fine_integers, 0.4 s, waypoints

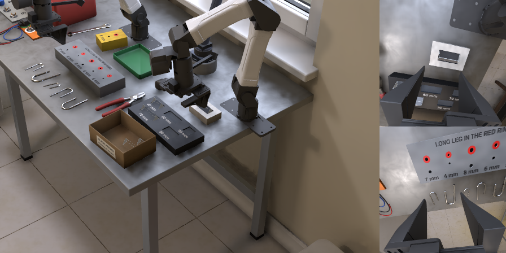R 397 -296 123, 4 1 -100, -2 100 1, 75. L 190 204 69, -11 0 -99, 0 100 0, 75. Camera 1211 1417 1252, -49 -60 -63, -78 62 2
39695,-29557,12325,-359,30984,147,7500,19031,20378,6880,43,-30352,1,7499

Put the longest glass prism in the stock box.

39695,-29554,12325,-360,30984,146,7500,28001,15560,7762,-21,-34694,-83,7500
